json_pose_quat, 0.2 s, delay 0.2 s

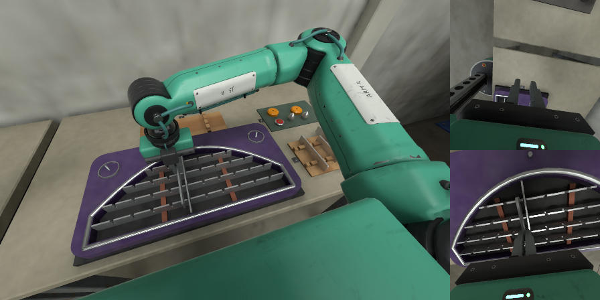R 409 30 962, 0 0 -100, 1 -100 0, 3. L 414 483 1106, 0 0 -100, 100 0 0, 22. Base. Head -17 50. Camera 128 -20 1347, 61 -19 -77, -29 -96 0
{"right": {"position": [0.409, 0.030, 0.962], "rotation": [0.001, 1.000, 0.003, -0.002], "gripper": 0.003}, "left": {"position": [0.414, 0.483, 1.106], "rotation": [0.000, 0.706, 0.708, 0.001], "gripper": 0.022}, "base": [0.000, 0.000, 0.000], "head": [-0.296, 0.874]}

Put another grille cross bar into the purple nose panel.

{"right": {"position": [0.407, 0.107, 0.958], "rotation": [-0.004, 1.000, -0.002, -0.006], "gripper": 0.000}, "left": {"rotation": [0.001, 0.706, 0.708, 0.001]}}
